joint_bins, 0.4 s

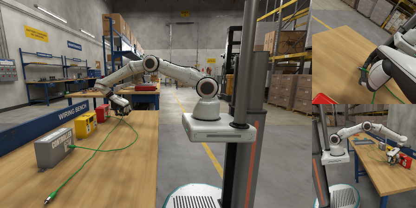R joints 17 61 54 -62 119 122, 621 -286 23, 1 -15 -99, -99 -12 0, 0, tips 24 51 153, 26 79 155, 10 61 93, -14 59 83, -31 58 75. Torso joints 533. Base. Camera 333 902 362, 2 -98 -20, -100 -2 0

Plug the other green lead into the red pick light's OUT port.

124 100 176 130 73 120 0 128 128 128 128 128 128 128 130 127 127 129 127 128 129 126 128 128 128 128
